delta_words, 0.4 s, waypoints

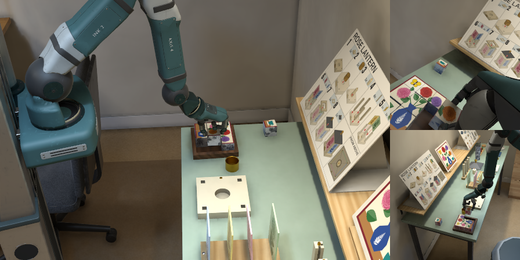R 19 1023 1334, -2 98 22, 99 -1 11, 23, tips 15 19 124, 15 70 126, 7 44 68. Base. Camera 1129, -2 60 80, 100 4 0

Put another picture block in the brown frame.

R left 16 down 36 away 17 ccw 2 close 15t500504500i500495499m500500500 B500500500
